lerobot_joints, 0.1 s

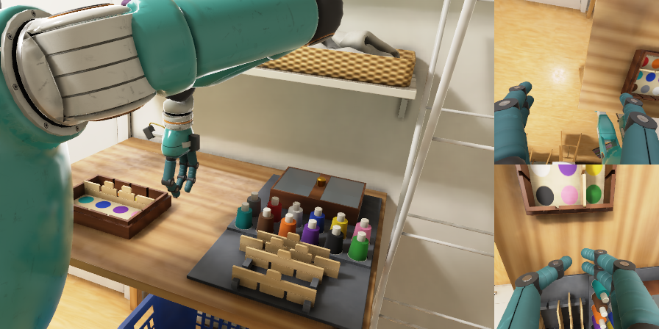R joints 108 62 -107 121 83 -59 87, 414 -164 106, 9 0 -100, 99 -8 9, 13, tips 0 -15 145, 12 15 147, -12 15 147. L joints 118 86 -110 111 -75 71 -48, 441 327 209, 0 0 -100, 0 -100 0, 126, tips 0 75 145, 12 -74 147, -12 -74 147. Torso joints 459. Base. Camera -318 -494 498, 90 22 -38, 27 -96 8
{"right_j1.pos": 108.3, "right_j2.pos": 61.6, "right_j3.pos": -107.2, "right_j4.pos": 120.5, "right_j5.pos": 83.0, "right_j6.pos": -59.2, "right_j7.pos": 86.9, "right_grip.pos": 10, "right_thumb_x.pos": 0.0, "right_thumb_y.pos": -15.5, "right_thumb_z.pos": 144.9, "right_index_x.pos": 11.5, "right_index_y.pos": 14.7, "right_index_z.pos": 146.6, "right_middle_x.pos": -11.5, "right_middle_y.pos": 14.7, "right_middle_z.pos": 146.6, "left_j1.pos": 118.3, "left_j2.pos": 86.1, "left_j3.pos": -109.8, "left_j4.pos": 110.5, "left_j5.pos": -75.0, "left_j6.pos": 71.0, "left_j7.pos": -48.0, "left_grip.pos": 100, "left_thumb_x.pos": 0.0, "left_thumb_y.pos": 75.1, "left_thumb_z.pos": 145.4, "left_index_x.pos": 11.5, "left_index_y.pos": -74.1, "left_index_z.pos": 146.5, "left_middle_x.pos": -11.5, "left_middle_y.pos": -74.1, "left_middle_z.pos": 146.5, "t1.pos": 458.8, "forward.pos": 0.0, "left.pos": 0.0, "turn_left.pos": 0.0}

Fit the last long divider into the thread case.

{"right_j1.pos": 108.3, "right_j2.pos": 71.0, "right_j3.pos": -110.7, "right_j4.pos": 124.0, "right_j5.pos": 82.2, "right_j6.pos": -57.3, "right_j7.pos": 80.7, "right_grip.pos": 10, "right_thumb_x.pos": 0.0, "right_thumb_y.pos": -14.8, "right_thumb_z.pos": 144.9, "right_index_x.pos": 11.5, "right_index_y.pos": 14.0, "right_index_z.pos": 146.5, "right_middle_x.pos": -11.5, "right_middle_y.pos": 14.0, "right_middle_z.pos": 146.4, "left_j1.pos": 118.3, "left_j2.pos": 86.1, "left_j3.pos": -109.8, "left_j4.pos": 110.6, "left_j5.pos": -75.0, "left_j6.pos": 71.1, "left_j7.pos": -48.0, "left_grip.pos": 100, "left_thumb_x.pos": 0.0, "left_thumb_y.pos": 75.1, "left_thumb_z.pos": 145.4, "left_index_x.pos": 11.5, "left_index_y.pos": -74.1, "left_index_z.pos": 146.5, "left_middle_x.pos": -11.5, "left_middle_y.pos": -74.1, "left_middle_z.pos": 146.5, "t1.pos": 458.8, "forward.pos": 0.0, "left.pos": 0.0, "turn_left.pos": 0.0}
